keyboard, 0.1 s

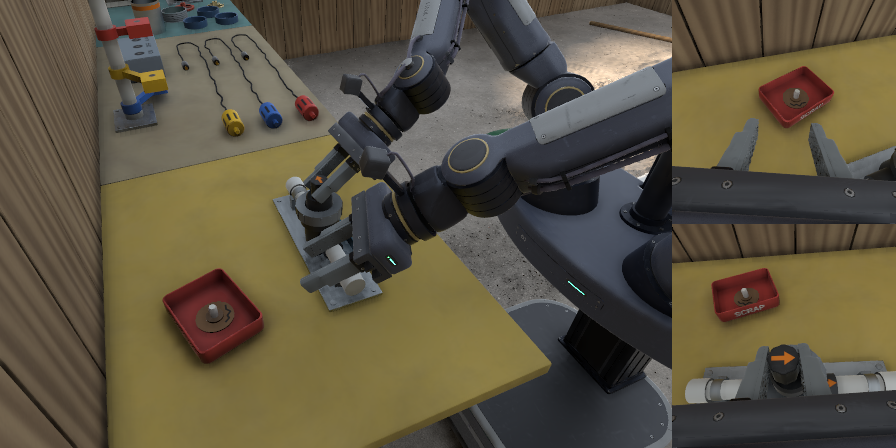R -38 420 582, -72 61 -33, -42 0 91, 27. L -35 402 396, -82 57 0, 0 0 100, 50. Base. Camera 544, -1 65 76, 100 2 0

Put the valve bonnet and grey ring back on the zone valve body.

R> f2 x9
